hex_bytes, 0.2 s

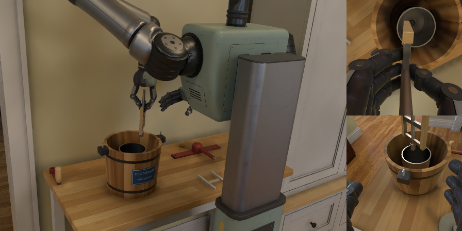R 40 507 1469, -53 43 -73, -81 -1 58, 115, tips 0 -68 145, 23 66 147, 0 65 147, -23 65 147. L -86 462 1343, -1 100 0, -100 -1 8, 1, tips 0 11 144, 23 -6 146, 0 -8 146, -23 -5 145. Base. Camera 806, 2 35 94, 100 -6 0

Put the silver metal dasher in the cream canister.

78A81B6BA9C559C6D216B8008177FE8008008008008008008008008008888707E08047EDB88FFF800800800800800800800800800800800800800800800
